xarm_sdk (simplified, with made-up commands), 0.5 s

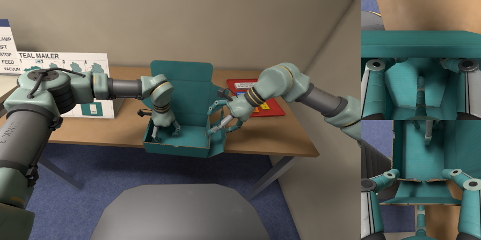R 463 -140 924, 6 55 -83, 81 -51 -28, 88, tips 0 -53 147, 45 26 146, -43 26 147. L 508 62 818, 0 0 -100, 92 40 0, 60, tips 0 38 147, 33 -19 147, -33 -19 147. Base. Head -1 47. Camera 103 -2 1340, 68 -1 -73, -1 -100 0
right.set_servo_cartesian([463.0, -139.5, 924.4, -161.4, -28.3, 48.5])
right.set_gripper_position(525)
right.move_thumb(0.0, -53.1, 146.5)
right.move_index(45.5, 25.9, 146.4)
right.move_middle(-43.2, 25.6, 146.7)
left.set_servo_cartesian([507.9, 62.4, 817.6, -179.8, 0.1, 113.3])
left.set_gripper_position(359)
left.move_thumb(0.0, 38.1, 146.7)
left.move_index(32.9, -18.9, 146.5)
left.move_middle(-32.8, -19.0, 146.6)
base.move(0.0, 0.0, 0.0)
head.move(-0.5, 47.0)

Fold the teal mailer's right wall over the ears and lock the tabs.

right.set_servo_cartesian([464.2, -130.6, 949.9, -141.3, -47.0, 36.0])
right.set_gripper_position(521)
right.move_thumb(0.0, -53.3, 146.5)
right.move_index(46.3, 26.4, 146.3)
right.move_middle(-42.9, 22.5, 146.7)
left.set_servo_cartesian([507.7, 63.4, 806.8, -180.2, -0.2, 113.6])
left.set_gripper_position(373)
left.move_thumb(0.0, 37.6, 146.3)
left.move_index(30.9, -22.8, 147.5)
left.move_middle(-36.1, -19.0, 148.2)
base.move(0.0, -0.1, 0.0)
